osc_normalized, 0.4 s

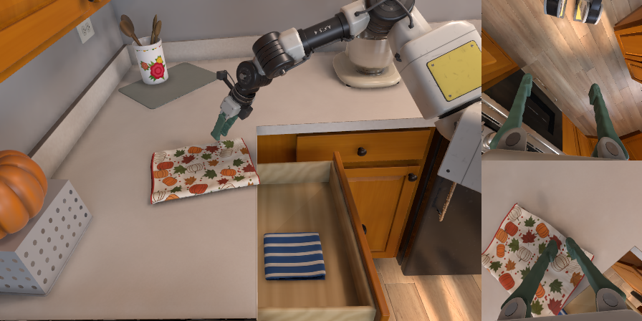R 359 -921 977, 19 -50 -84, -98 -18 -11, 19. L 434 -19 903, 0 0 -100, 0 100 0, 124. Camera 895 -177 1561, -50 -61 -61, -73 68 -8

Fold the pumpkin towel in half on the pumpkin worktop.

[0.265, -0.212, 0.049, -0.103, 0.152, 0.368, 0.49, 0.000, 0.000, 0.000, 0.000, 0.000, 0.000, -1.00]
